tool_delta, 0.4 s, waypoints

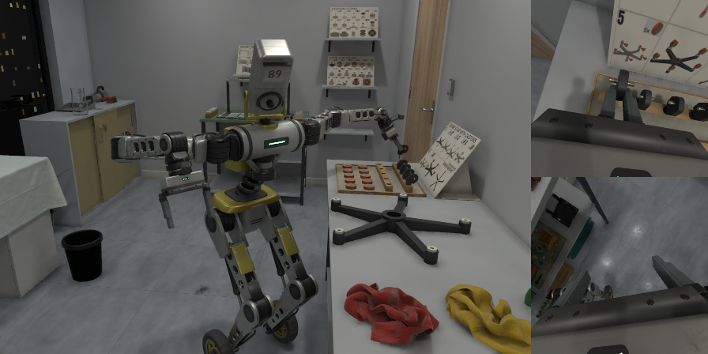R -199 451 1025, 23 93 -30, -79 0 -62, 110. L 690 505 2044, 57 82 -7, -13 1 -99, 13. Base. Camera 634, 0 31 95, 100 0 0

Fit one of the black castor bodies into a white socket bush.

R500500500 L565608485500500500487 B500500500
